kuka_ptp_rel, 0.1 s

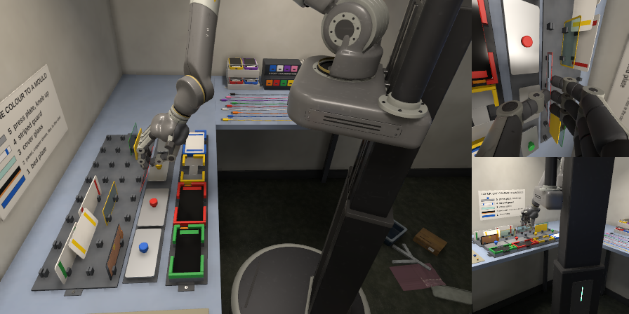R joints 18 60 29 127 26 -38 -38, 563 125 120, 49 20 -85, 78 33 53, 0, tips 0 -11 175, 30 8 178, 0 9 178, -30 9 177. Torso joints 990. Base. Camera 82 784 712, 24 -77 -59, -95 -32 4

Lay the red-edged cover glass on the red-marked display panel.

PTP_REL {A1 2.34, A2 3.63, A3 0.89, A4 3.41, A5 -1.63, A6 -9.26, A7 3.06}
